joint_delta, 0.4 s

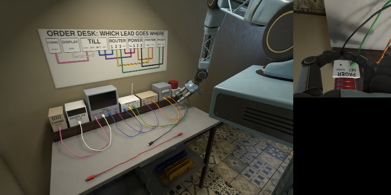R joints 41 63 -4 101 -68 -20 -52, 642 -462 887, 47 -6 -88, 15 99 1, 4, tips 0 -15 159, 30 128 154, 0 12 161, -30 126 155. Torso joints 733. Base. Camera 67 530 1366, 68 -62 -40, -68 -73 -2

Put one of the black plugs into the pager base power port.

R500499503496495504507496t500518488i500501499m500472479r500500500 B500500500
